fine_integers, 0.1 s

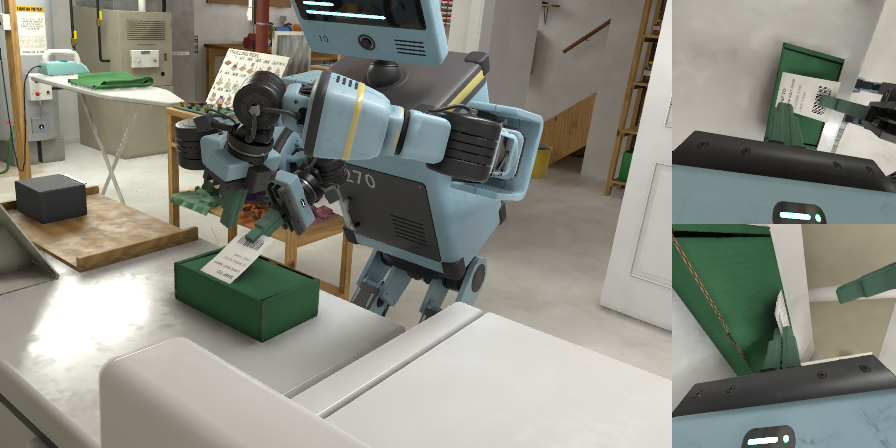R 511 34 118, 86 -3 -51, 51 1 86, 0. L 592 62 180, 0 -32 -95, -100 -3 1, 0. Base. Camera 1234 807 517, -73 -60 -33, -65 76 7
51126,3438,11847,15877,15766,8765,0,59238,6165,18012,20776,-20139,3255,0,0,0,0

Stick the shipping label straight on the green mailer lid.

50496,3488,10049,15877,15776,8752,38,58850,4514,13401,20700,-19883,3503,16,-2,3,0
